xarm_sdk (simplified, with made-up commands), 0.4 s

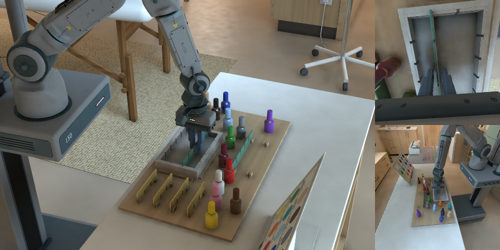R 476 141 48, 1 0 -100, -100 10 -1, 14. Base. Camera 897 -1148 1043, -27 78 -56, 95 31 -3
arm.set_servo_cartesian([476.2, 140.5, 48.4, -179.6, -0.2, -95.6])
arm.set_gripper_position(110)
base.move(0.0, 0.0, 0.0)

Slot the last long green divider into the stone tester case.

arm.set_servo_cartesian([497.1, 145.6, 94.7, -179.7, -0.1, -95.7])
base.move(0.2, 0.0, 0.0)
